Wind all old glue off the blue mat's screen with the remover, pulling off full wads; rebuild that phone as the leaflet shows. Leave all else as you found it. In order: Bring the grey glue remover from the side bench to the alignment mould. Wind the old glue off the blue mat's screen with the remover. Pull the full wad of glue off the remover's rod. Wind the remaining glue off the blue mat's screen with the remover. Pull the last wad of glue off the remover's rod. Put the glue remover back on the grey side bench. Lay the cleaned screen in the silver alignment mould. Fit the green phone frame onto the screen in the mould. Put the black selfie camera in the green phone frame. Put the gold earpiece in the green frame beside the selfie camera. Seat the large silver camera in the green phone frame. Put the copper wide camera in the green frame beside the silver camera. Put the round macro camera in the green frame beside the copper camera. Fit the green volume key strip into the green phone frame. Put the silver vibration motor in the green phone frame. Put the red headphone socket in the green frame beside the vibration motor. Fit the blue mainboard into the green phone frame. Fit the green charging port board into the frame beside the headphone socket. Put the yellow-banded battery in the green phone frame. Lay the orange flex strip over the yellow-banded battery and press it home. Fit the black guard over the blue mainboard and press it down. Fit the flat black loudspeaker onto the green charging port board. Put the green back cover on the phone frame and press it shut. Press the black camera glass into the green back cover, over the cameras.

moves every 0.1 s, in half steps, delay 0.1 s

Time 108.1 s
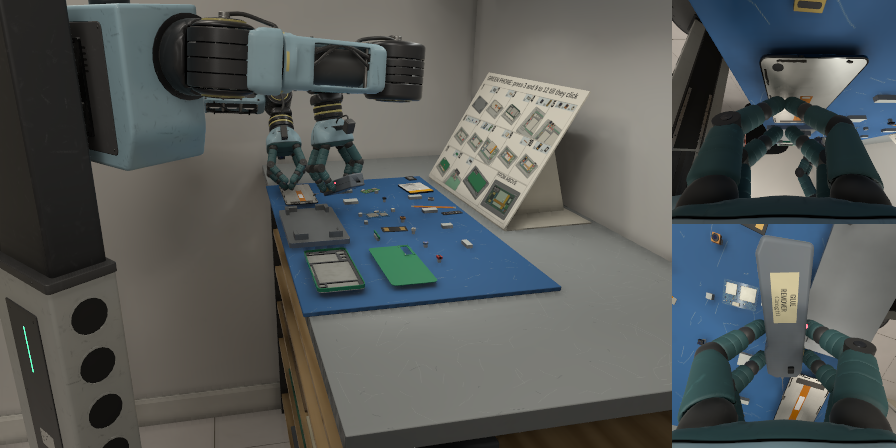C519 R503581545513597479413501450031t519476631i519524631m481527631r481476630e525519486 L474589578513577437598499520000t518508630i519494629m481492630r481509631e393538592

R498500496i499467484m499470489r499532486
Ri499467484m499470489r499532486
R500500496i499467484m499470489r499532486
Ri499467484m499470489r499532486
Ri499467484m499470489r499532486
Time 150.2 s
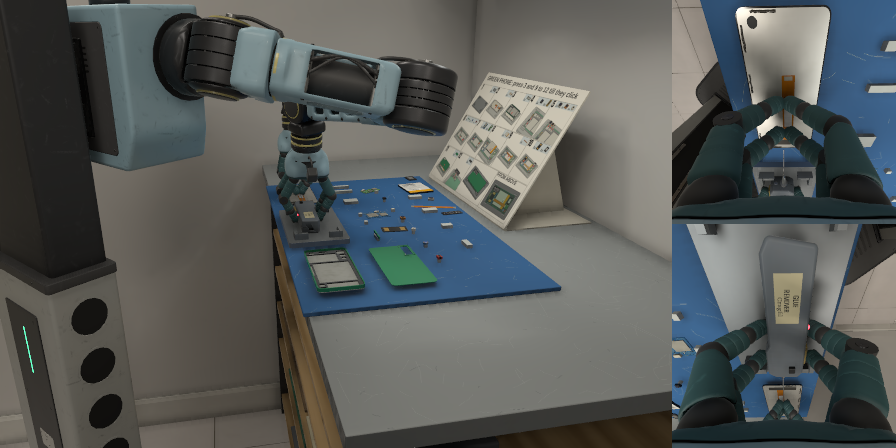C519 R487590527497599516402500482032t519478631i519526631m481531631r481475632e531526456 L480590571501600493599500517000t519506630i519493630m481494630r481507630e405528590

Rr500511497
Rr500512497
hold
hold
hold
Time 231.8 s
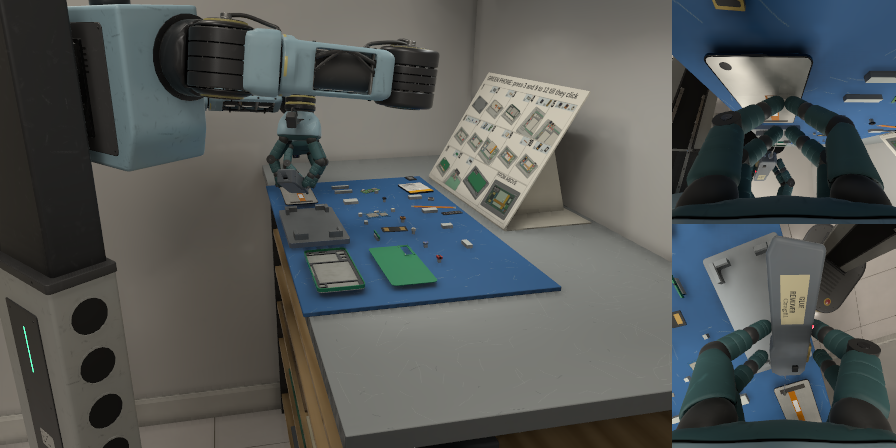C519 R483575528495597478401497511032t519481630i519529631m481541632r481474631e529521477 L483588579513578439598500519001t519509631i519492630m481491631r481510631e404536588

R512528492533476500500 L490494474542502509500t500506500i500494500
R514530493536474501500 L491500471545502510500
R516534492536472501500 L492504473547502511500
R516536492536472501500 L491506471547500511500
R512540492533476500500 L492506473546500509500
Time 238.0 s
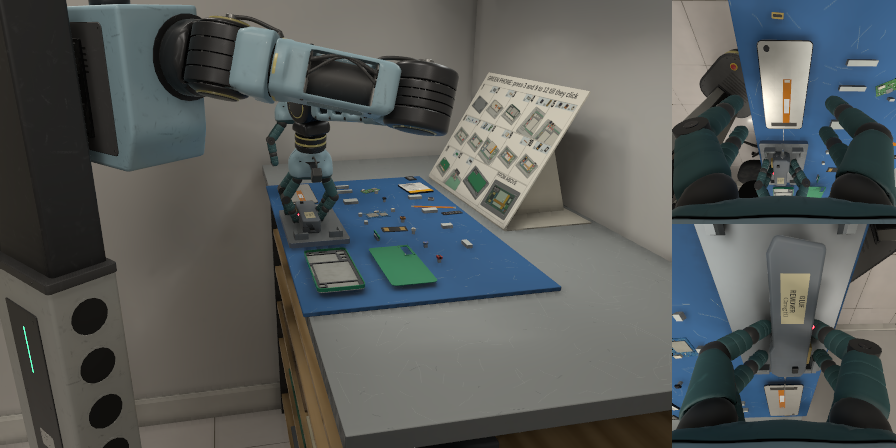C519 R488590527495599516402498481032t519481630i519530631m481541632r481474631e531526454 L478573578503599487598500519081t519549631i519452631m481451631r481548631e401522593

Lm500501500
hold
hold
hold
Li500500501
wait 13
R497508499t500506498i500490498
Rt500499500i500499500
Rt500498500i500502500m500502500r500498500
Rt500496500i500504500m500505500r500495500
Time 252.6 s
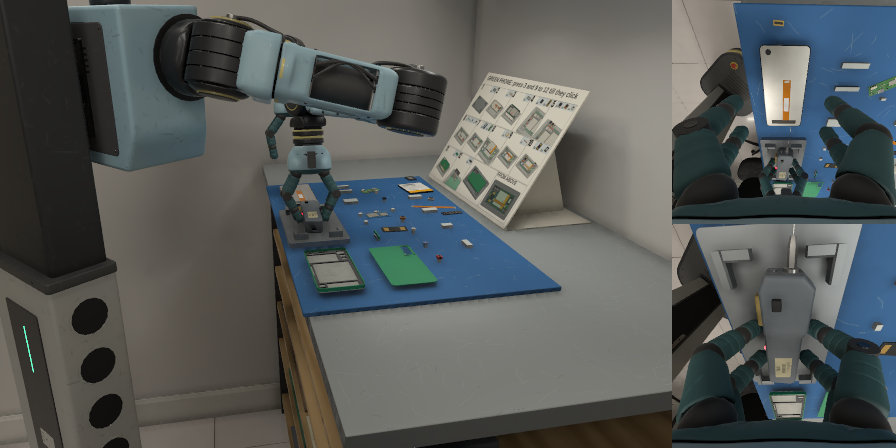C519 R490589522502599483599500515041t519472631i519529631m481525632r481475631e530529467 L478571580503599487598500520080t519548631i519452631m481452631r481549631e400521594

Rt500521493i500470488m500471487r500530487
Rt500520492i500469486m500469485r500533485
Rt500519493i500469487
Rm500469486
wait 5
R497496499e500494504
R497478499e503484505
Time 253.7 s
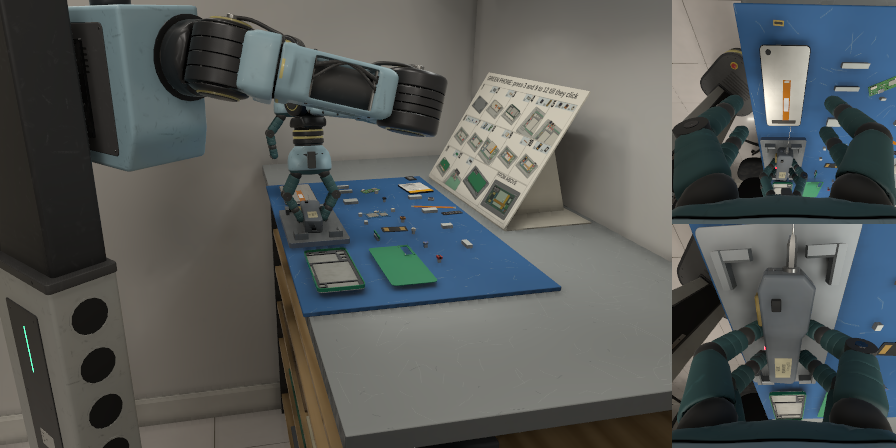C519 R490589522502599483599500515032t519477630i519525631m481523631r481476631e530529467 L478571580503599487598500520080t519548631i519452631m481452631r481549631e400521594

R497456499
R499432498
R499418498
R499420498
R497432499
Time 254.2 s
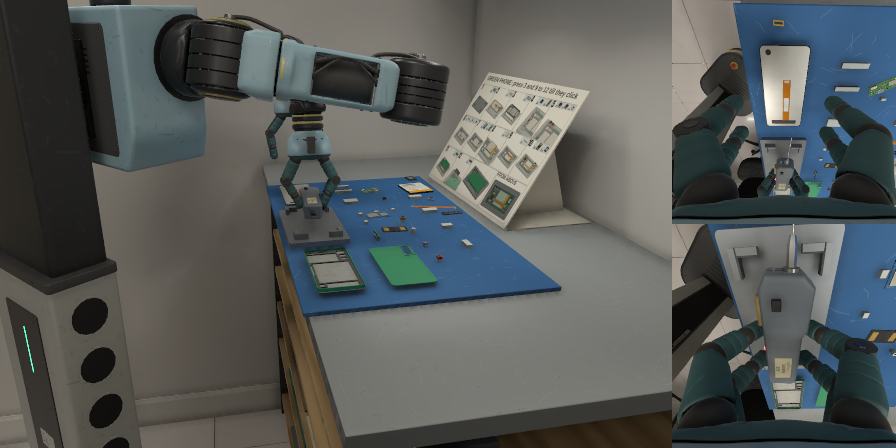C519 R490580522503599483599500515032t519477630i519525631m481523631r481476631e531524467 L478571580503599487598500520080t519548631i519452631m481452631r481549631e400521594

R497456499
hold
hold
hold
hold
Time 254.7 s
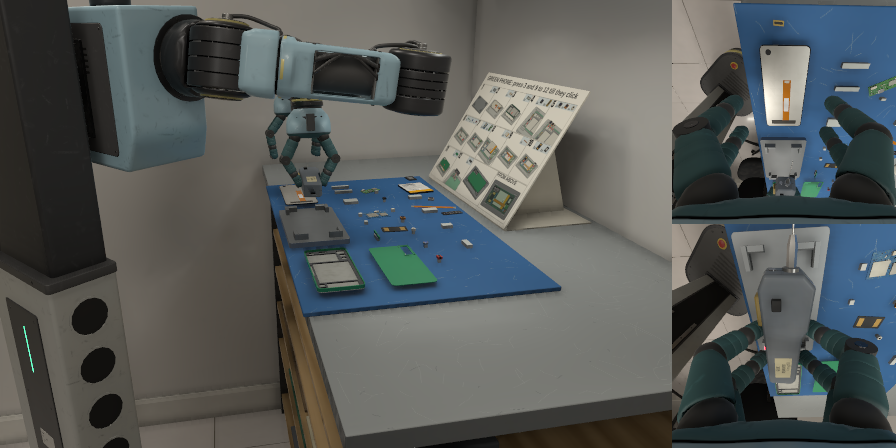C519 R490572522502599483599500515032t519477630i519525631m481523631r481476631e531521468 L478571580503599487598500520080t519548631i519452631m481452631r481549631e400521594

R497498499 B498498505
B492491518
B484481537
B477472553
B473467562
B472467562
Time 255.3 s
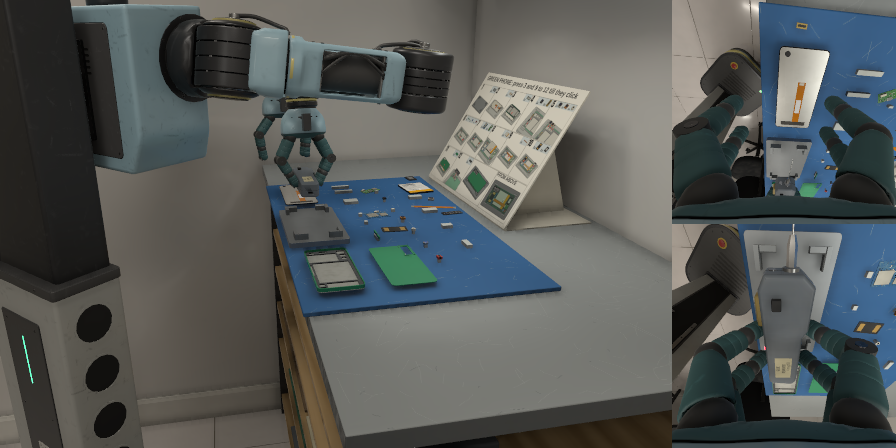C519 R487572521504598483597500524032t519477630i519525631m481523631r481476631e533521471 L470571578504599487596500528080t519548631i519452631m481452631r481549631e391521584

B475471555
L500502504498500501500 B482478542
L498502505 B490488523
B493494514
B488492521
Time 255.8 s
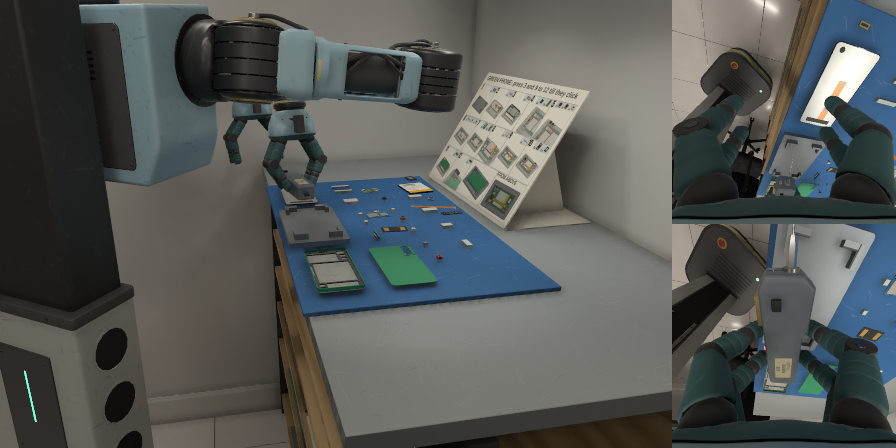C519 R483572516507599484592500540032t519477630i519525631m481523631r481476631e537521476 L457571569506599488590500544080t519548631i519452631m481452631r481549631e378521563

B477485540
L497494488 B468478555
B464475562
B465475561
B470479552
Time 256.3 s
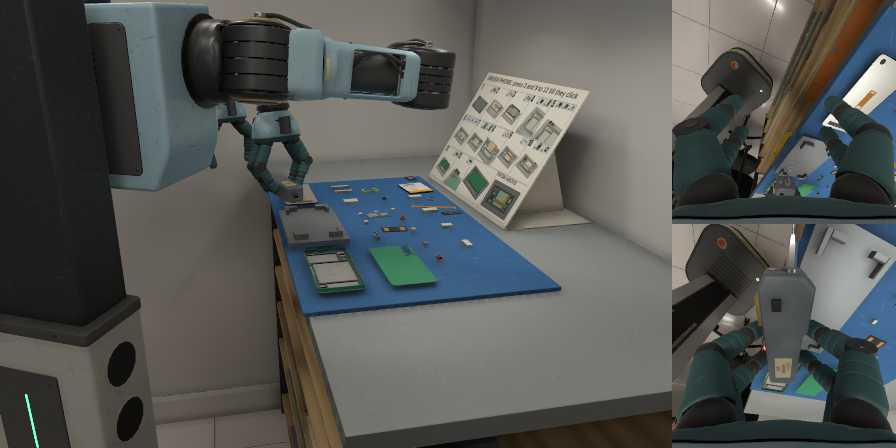C519 R476571512509599486585500553032t519477630i519525631m481523631r481476631e536521479 L442570560508599489582500557080t519548631i519452631m481452631r481549631e365521543

B479486536
B491494517
hold
hold
hold
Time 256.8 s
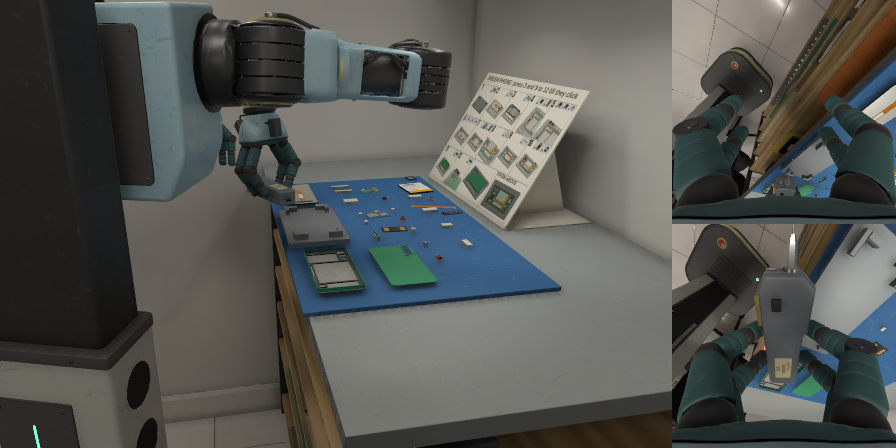C519 R472572508511599486578500562032t519477630i519525631m481523631r481476631e534521482 L433571552509599489576500566080t519548631i519452631m481452631r481549631e359521526

hold
hold
hold
hold
hold
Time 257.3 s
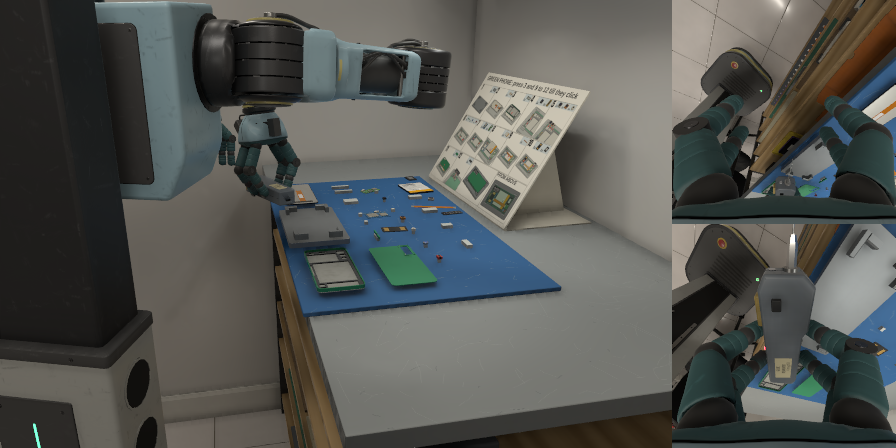C519 R472572508511599487578500562032t519477630i519525631m481523631r481476631e534521482 L433571552509599490576500565080t519548631i519452631m481452631r481549631e358521527

hold
hold
hold
R499496498 L499498498
Re499508503 Le503508501
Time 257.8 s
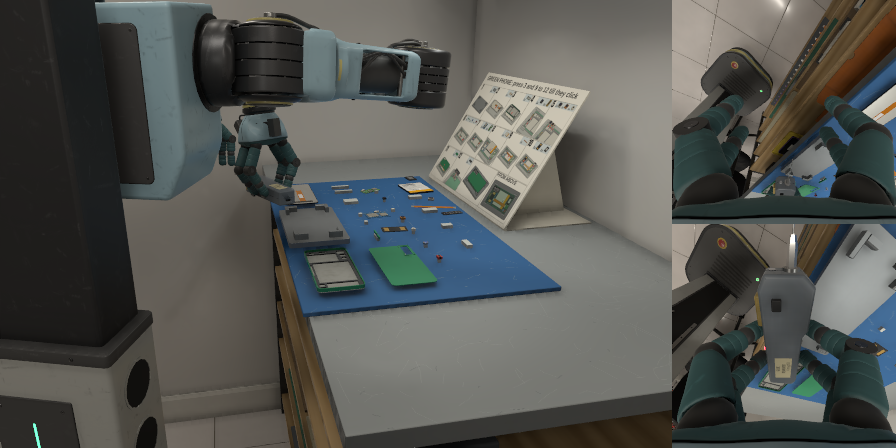C519 R472572508511599486578500562032t519477630i519525631m481523631r481476631e534521482 L433571553509599489576500565080t519548631i519452631m481452631r481549631e358521527

Re499514503 L499496498e503514501
Re498522505 Le504522503
Re498526505 Le503524501
Re498528505 Le505526502
Re496528506 Le505526502
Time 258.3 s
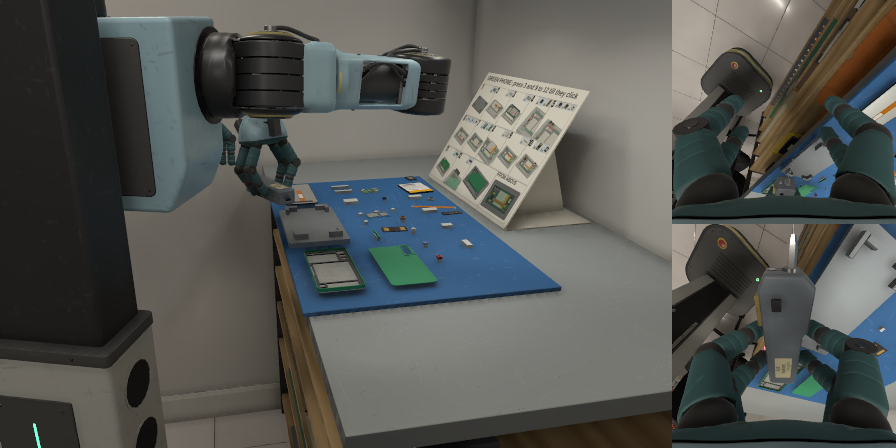C519 R472572508510599487578500562032t519477630i519525631m481523631r481476631e534524482 L433571553509599490576500565080t519548631i519452631m481452631r481549631e358523527

Re496528506 L499500498e505526502
R499500498e496524506 Le504524500
Re497520504 Le505520502
L499500498
hold
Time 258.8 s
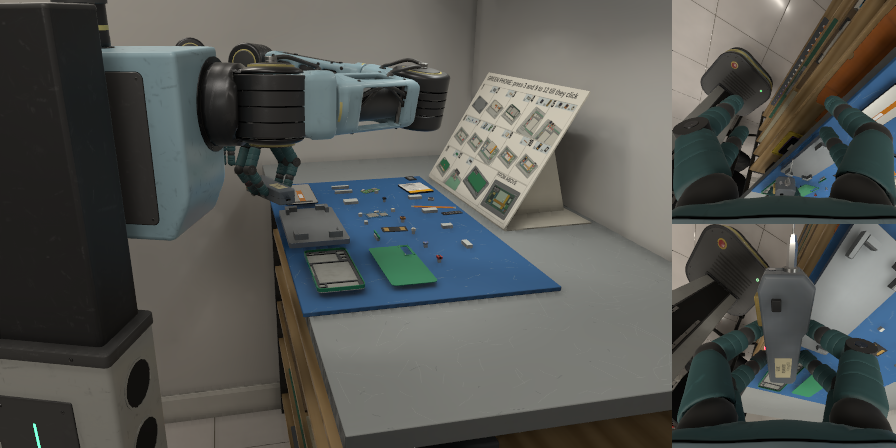C519 R472572508510599487578500562032t519477630i519525631m481523631r481476631e534529483 L433571553509599489576500565080t519548631i519452631m481452631r481549631e359528527

hold
hold
R519500489500494500500e517492481
R544500481500488500500e534480460
R576502469500482500500
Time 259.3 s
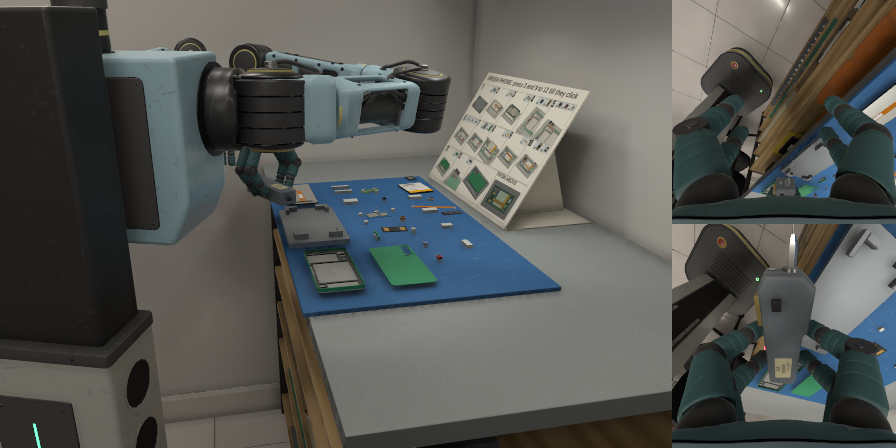C519 R473572507511599487578500563032t519477630i519525631m481523631r481476631e534530483 L433571553509599489576500565080t519548631i519452631m481452631r481549631e359529527

R600502459500476500500 L498498496
R617502453500470500500
R626502449500468500500
R631502449499466498500
R632502447499466498500
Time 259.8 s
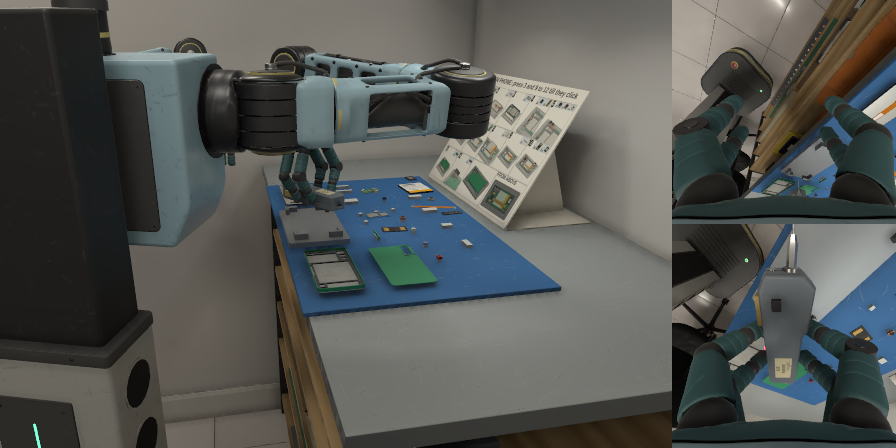C519 R495573499512599490565500576032t519477630i519525631m481523631r481476631e546528462 L433571553509599489576500565080t519548631i519452631m481452631r481549631e359529527

R634502446499466498500t500518494i500469486
R634502446499466498500
R634502448499468498500
R632502447498466496500
R633502448500466496500
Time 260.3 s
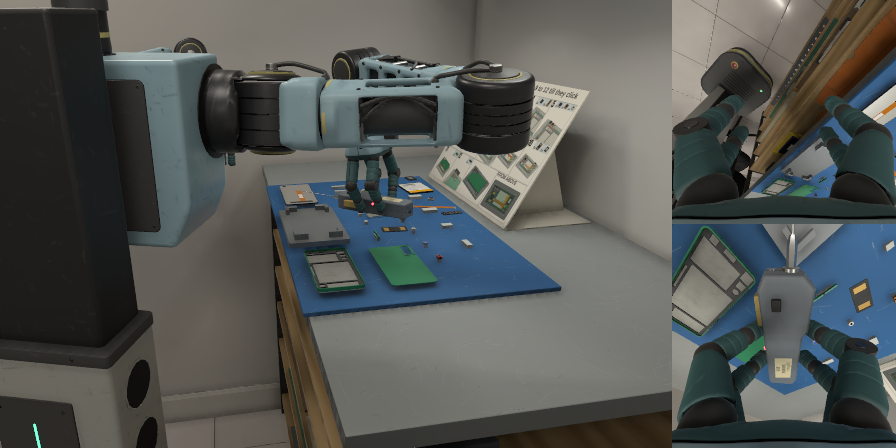C519 R522574489514599493545500589032t519477630i519525631m481523631r481476631e550526428 L433571553509599489576500565080t519548631i519452631m481452631r481549631e359529527

R634500446500466496500
R634500446501466497500e458492402
R634500446499464498500e461498423
R634502448499460498500
R634502448499456498500
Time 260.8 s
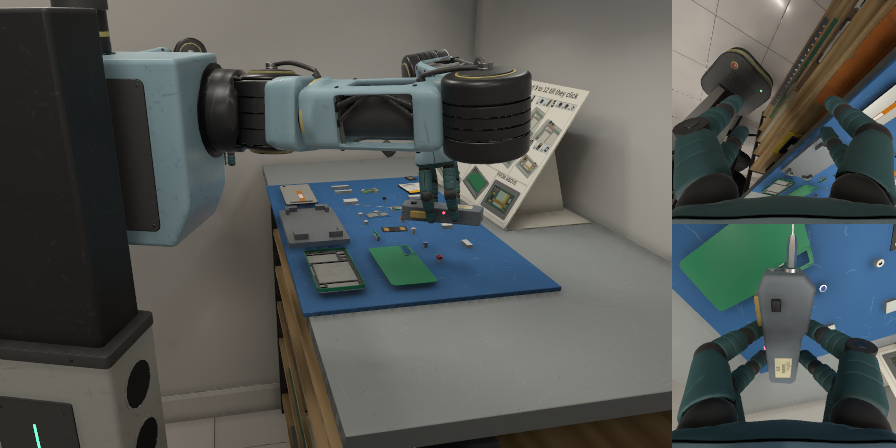C519 R549574479516599497522500598032t519477630i519525631m481523631r481476631e542523405 L433571553509599489576500565080t519548631i519452631m481452631r481549631e359529527

R632502447501454497500
R630500447501452497500
R626500449501452497500e488502484
R623500451498450496500e498508496
R621502452498450496500
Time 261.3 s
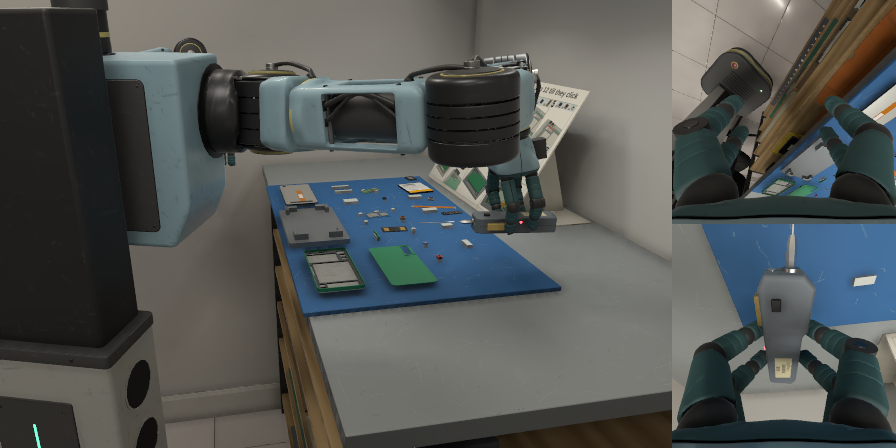C519 R576575469515599502489499599032t519477630i519525631m481523631r481476631e536522397 L433571553509599489576500565080t519548631i519452631m481452631r481549631e359529527

R617500453500450496500
R611502454501450497500
R604500458501450497500
R595500462499450498500
R586500466498450496500
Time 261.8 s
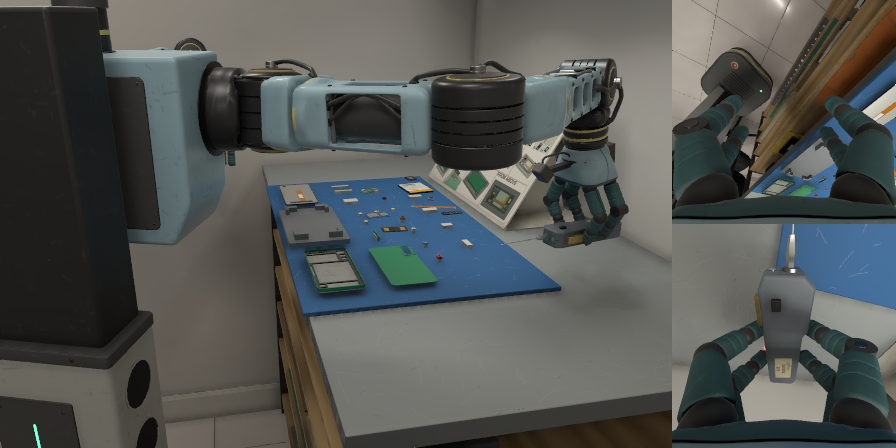C519 R599576460514599508455499589032t519477630i519525631m481523631r481476631e538524399 L433571553509599489576500565080t519548631i519452631m481452631r481549631e359529527

R577500470500450496500
R567498473501450497500
R559498474501452497500
R551498478499452498500
R547498482498450496500
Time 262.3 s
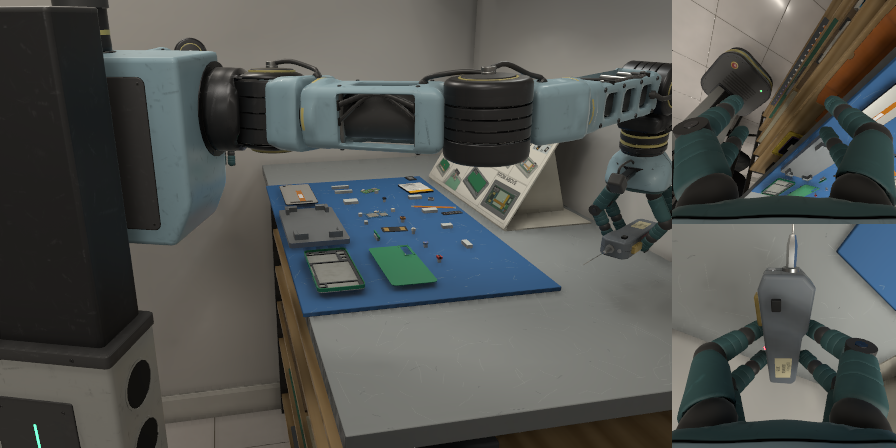C519 R613576454510599513427499568032t519477630i519525631m481523631r481476631e542524406 L433571553509599489576500565080t519548631i519452631m481452631r481549631e359529527

R543500484498450496500
R541502483499450498500
R539508484499450498500
R535522486499452498500
R532536487499458498500
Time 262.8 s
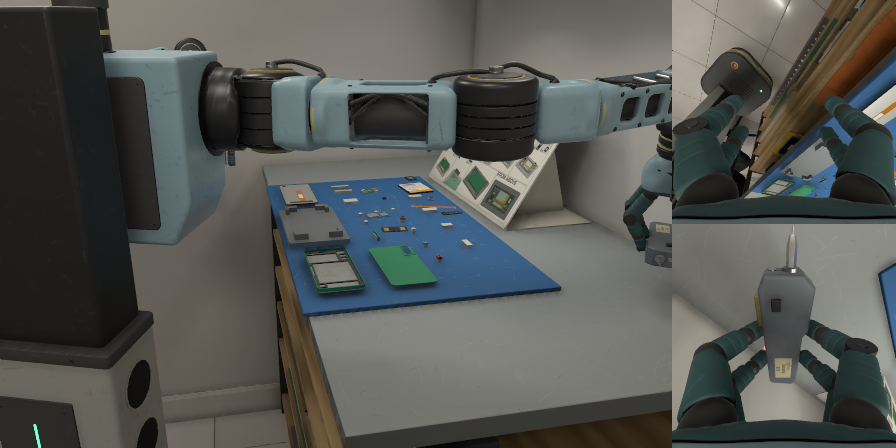C519 R622578451506599516408499539032t519477630i519525631m481523631r481476631e546525415 L433571553509599489576500565080t519548631i519452631m481452631r481549631e359529527

R522546490499470498500
R513548494
R505534496
R500516496499498498500
hold
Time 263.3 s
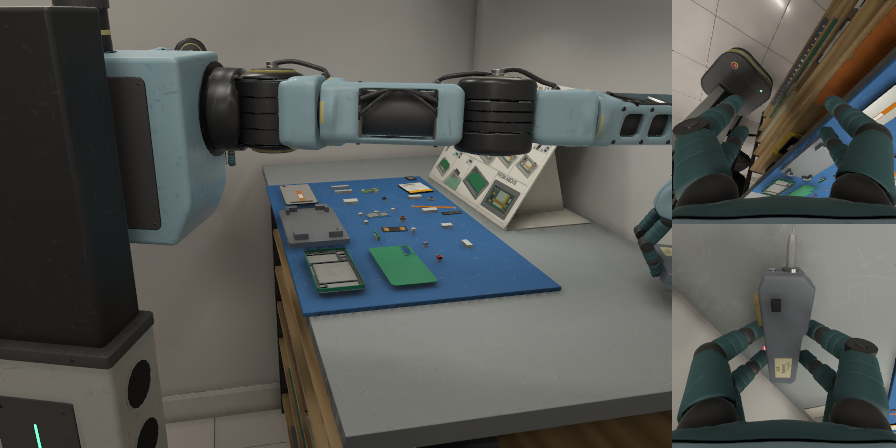C519 R627587449503599516403500523032t519477630i519525631m481523631r481476631e549527425 L433571553509599489576500565080t519548631i519452631m481452631r481549631e359529527

hold
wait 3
R496496500
R494494501
hold
R494496501
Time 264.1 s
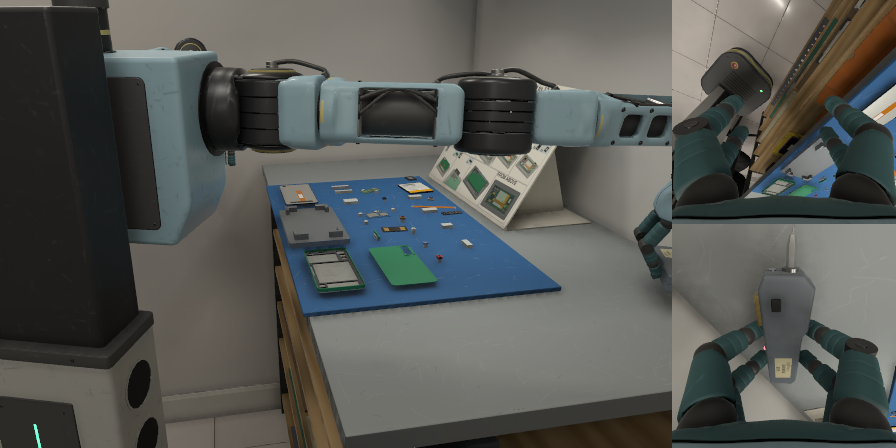C519 R626587449504599516403500523032t519477630i519525631m481523631r481476631e549527425 L433571553509599489576500565080t519548631i519452631m481452631r481549631e359529527

hold
hold
hold
R496510497
R498524496499500498500
R498532496
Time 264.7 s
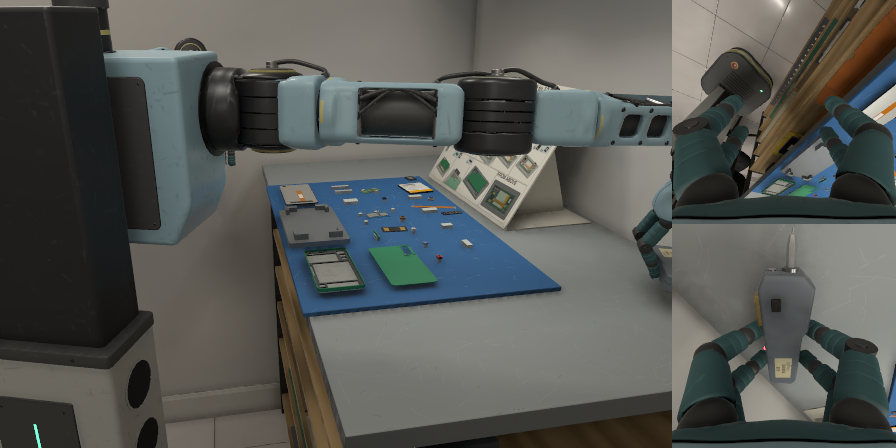C519 R626587449504599516403500523032t519477630i519525631m481523631r481476631e549527425 L433571553509599489576500565080t519548631i519452631m481452631r481549631e359529527

R498532496
R496526497
R496520497
hold
hold
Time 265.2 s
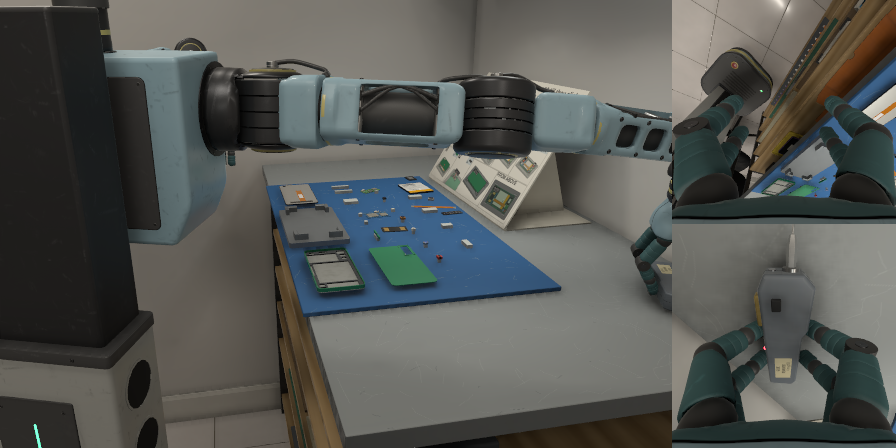C519 R627594449504599516403501523032t519477630i519525631m481523631r481476631e549528426 L433571553509599489576500565080t519548631i519452631m481452631r481549631e359529527

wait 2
Rt500513496i500475490m500476490r500525490
Rt500504499i500491498m500492498r500509498
Rt500499500i500501500m500501500r500499500
Rt500497500i500503500m500503500r500497500
Rt500496500i500505500m500505500r500496500
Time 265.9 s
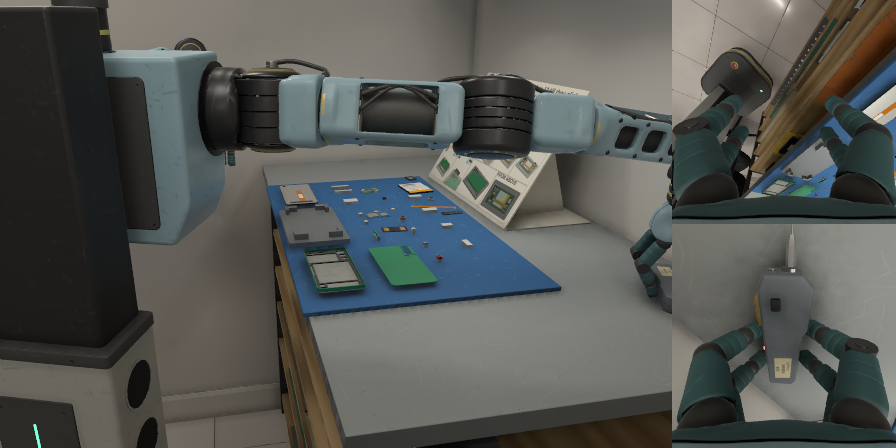C519 R626594449504599516403501523035t519475630i519526631m481524631r481475631e549528427 L433571553509599489576500565080t519548631i519452631m481452631r481549631e359529527

R496500497t500484500i500516500m500518500r500484500
Rt500483500i500513500m500515500r500486500
Rt500490500r500490500
Rt500498500i500505500m500504500
hold
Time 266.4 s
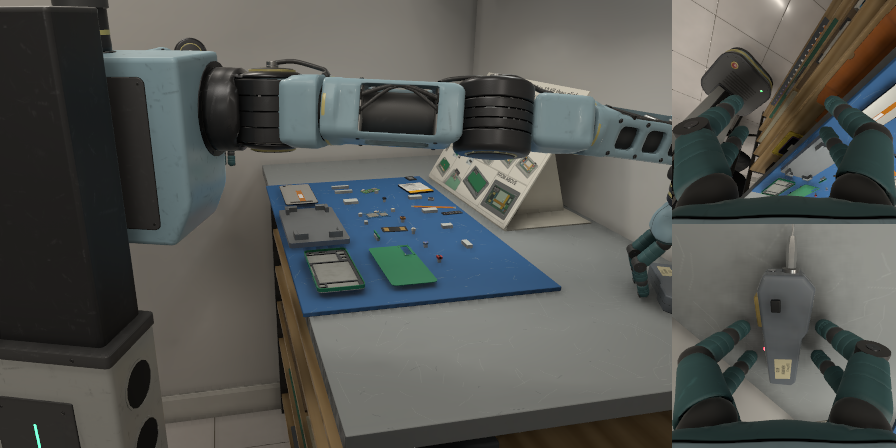C519 R627595449504599515403501523065t519458630i519539631m481539631r481461631e549528427 L433571553509599489576500565080t519548631i519452631m481452631r481549631e359529527

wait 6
R496494500i500501501
R496478500
R496458500i500500501
R497432499i500498500
R491416500
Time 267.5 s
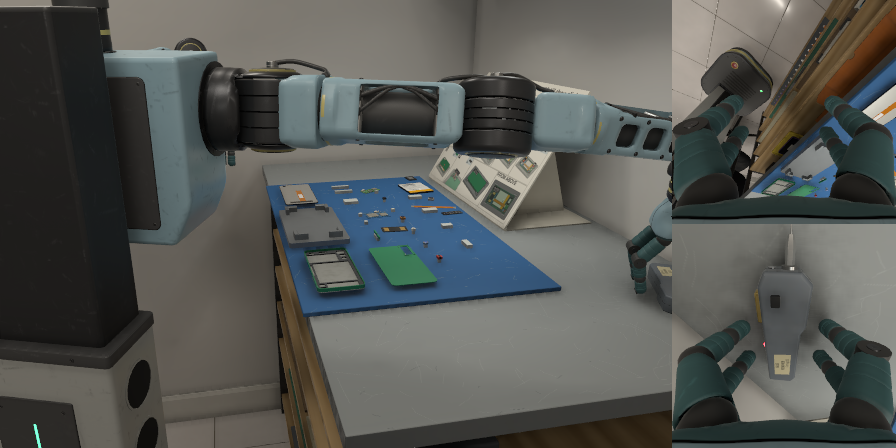C519 R626592449504599515403501523067t519459631i519542632m481540631r481460631e549528426 L433571553509599489576500565080t519548631i519452631m481452631r481549631e359529527

R466416516e486494447
R436426533
R407444551502498499500
R389462559
R376476565
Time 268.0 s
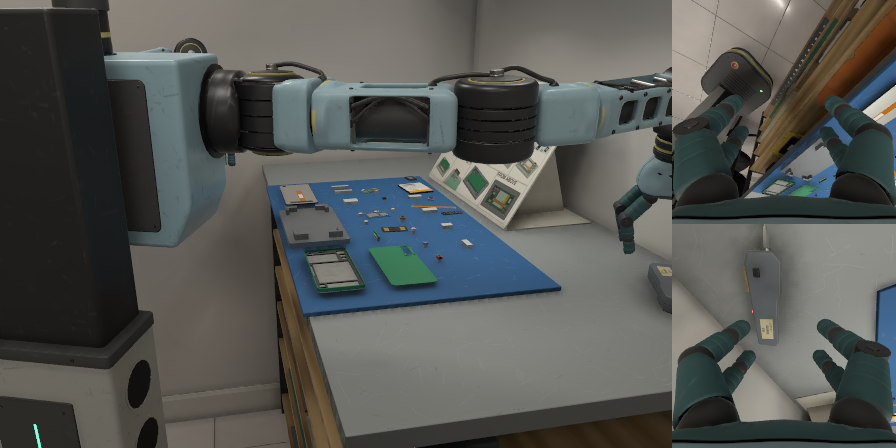C519 R619577454505599515403502523065t519459631i519541631m481540631r481460631e546526414 L433571553509599489576500565080t519548631i519452631m481452631r481549631e359530527

R372484567
R372486567502498504500
R372488567e485504472
R373488569502496504500
R373486569
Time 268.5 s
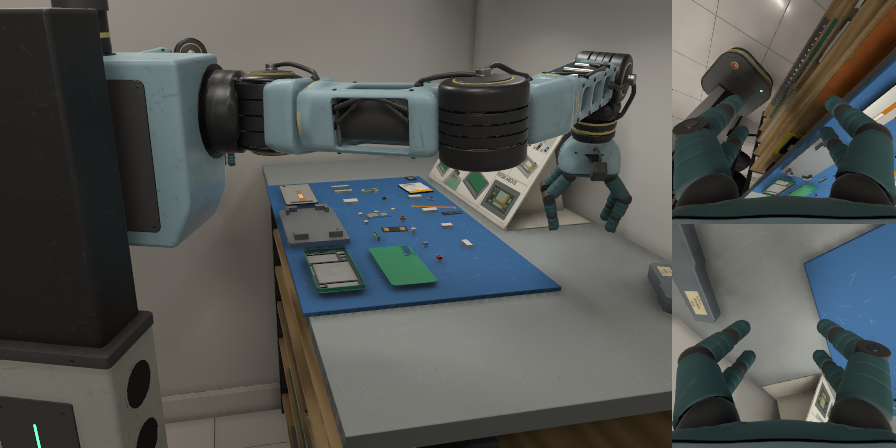C519 R595573468506599516402502522065t519459631i519541631m481540631r481460631e540525402 L433571553509599489576500565080t519548631i519452631m481452631r481549631e359529527

R373486569
R373486569
R373486569502498504500
R373488569e516504525
R372488567502496504500e521506541
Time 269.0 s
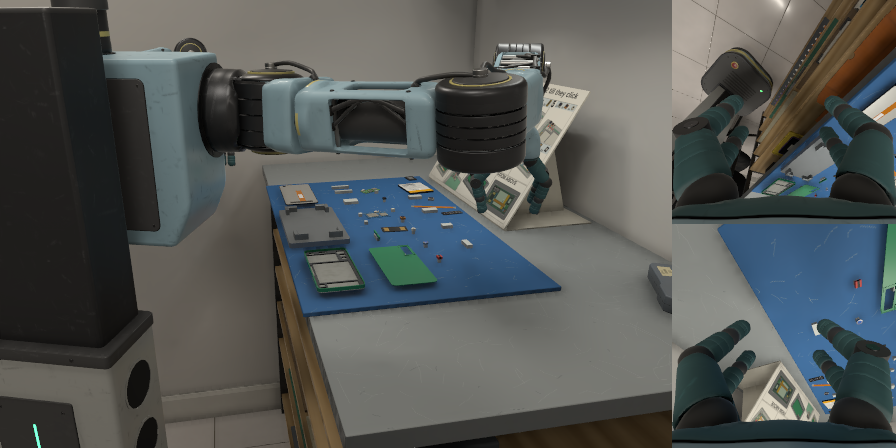C519 R570571482506599516402502521065t519459631i519541631m481540631r481460631e540525402 L433571553509599489576500565080t519548631i519452631m481452631r481549631e359529527

R372486567
R373486569
R373486569
R373488569
R373488569501498502500
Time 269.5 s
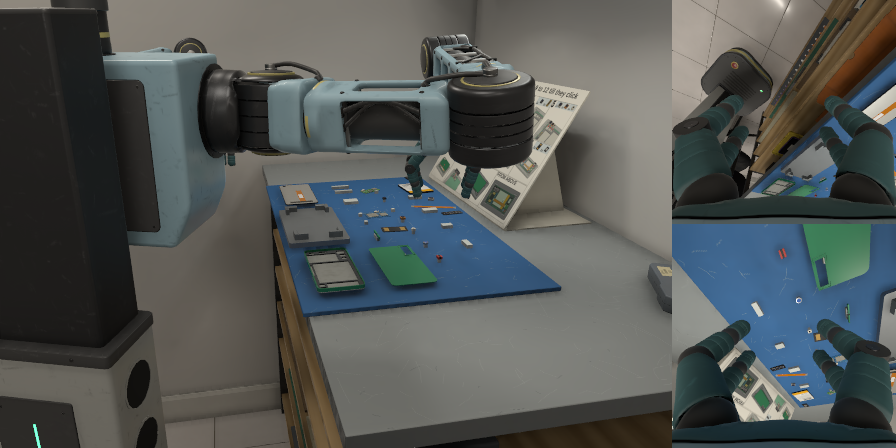C519 R545568496505598517402502519065t519459631i519541631m481540631r481460631e545525411 L433571553509599489576500565080t519548631i519452631m481452631r481549631e359529527

R374486566
R374486566501496502500
R378486564
R387488560
R406490549502498504500e496500599
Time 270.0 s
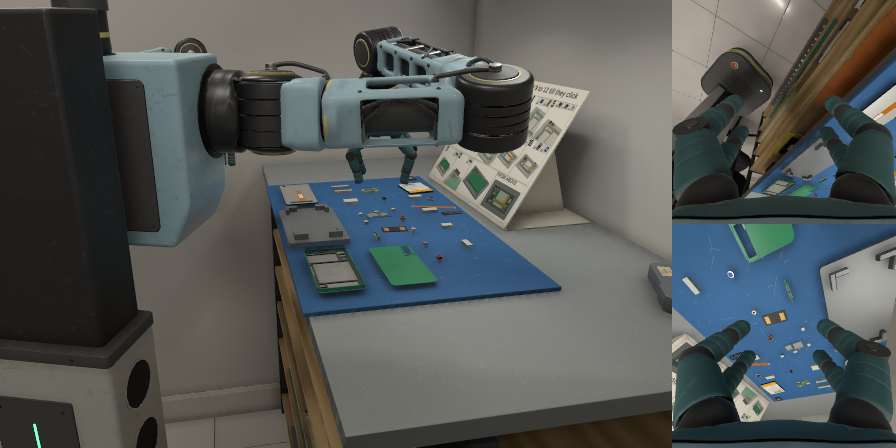C519 R521566511505599517402502518065t519459631i519541631m481540631r481460631e550526433 L433571553509599489576500565080t519548631i519452631m481452631r481549631e359529527

R429492536e492498577
R455494521e494496547
Re496498524
hold
hold
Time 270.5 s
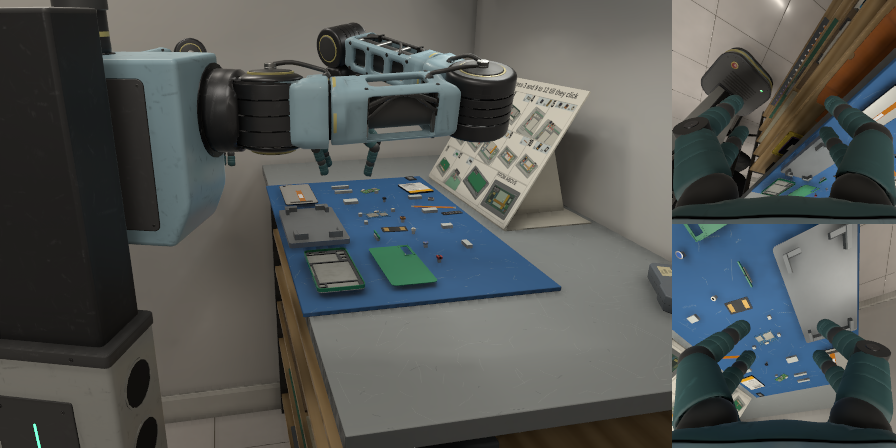C519 R507564518503599517402500517065t519459631i519541631m481540631r481460631e550525448 L433571553509599489576500565080t519548631i519452631m481452631r481549631e359529527

hold
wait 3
R500500496
hold
hold
hold
